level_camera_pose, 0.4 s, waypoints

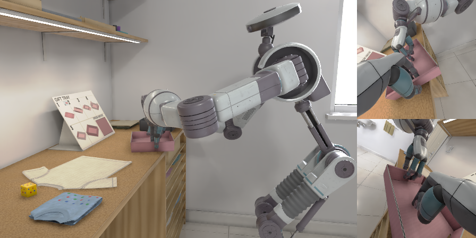R -125 408 1638, -15 95 -26, -50 -30 -81, 0, tips 30 55 100, 28 50 150, 8 54 93. L -109 390 1496, 0 100 1, 12 1 -99, 23, tips 22 -40 152, 30 -83 154, 6 -83 155. Base. Camera 428, 0 17 98, 100 0 0
R469602660485595474450470419000t500500500i500500500m500500500 L473597624500600501512501401023t500500500i500500500m500500500 B500500500

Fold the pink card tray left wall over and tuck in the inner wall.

R468604660486596474450471418000i499501500m500500501 L473598623500600500512500401009i500503500m500503499
